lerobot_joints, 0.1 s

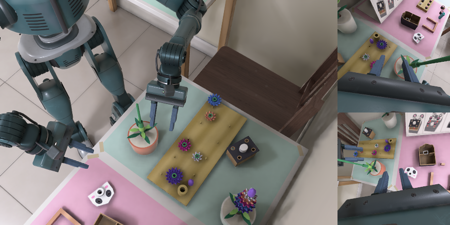R joints 54 28 -24 98 -115 97 5, 549 -141 225, 34 50 -79, 63 -75 -21, 30. L joints 55 36 -48 103 -117 72 2, 549 93 154, 43 -48 -76, -75 -66 0, 48. Torso joints 425. Camera 942 -131 1041, -41 26 -88, 56 83 -2
{"right_j1.pos": 53.6, "right_j2.pos": 27.7, "right_j3.pos": -24.3, "right_j4.pos": 97.9, "right_j5.pos": -114.6, "right_j6.pos": 97.3, "right_j7.pos": 5.3, "right_grip.pos": 28, "left_j1.pos": 54.7, "left_j2.pos": 36.2, "left_j3.pos": -48.3, "left_j4.pos": 102.7, "left_j5.pos": -117.0, "left_j6.pos": 72.2, "left_j7.pos": 2.3, "left_grip.pos": 44, "t1.pos": 424.7}

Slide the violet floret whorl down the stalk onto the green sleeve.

{"right_j1.pos": 53.6, "right_j2.pos": 27.7, "right_j3.pos": -24.3, "right_j4.pos": 97.9, "right_j5.pos": -114.6, "right_j6.pos": 97.3, "right_j7.pos": 5.3, "right_grip.pos": 28, "left_j1.pos": 57.2, "left_j2.pos": 30.5, "left_j3.pos": -50.4, "left_j4.pos": 87.9, "left_j5.pos": -113.7, "left_j6.pos": 69.3, "left_j7.pos": -10.9, "left_grip.pos": 60, "t1.pos": 424.8}
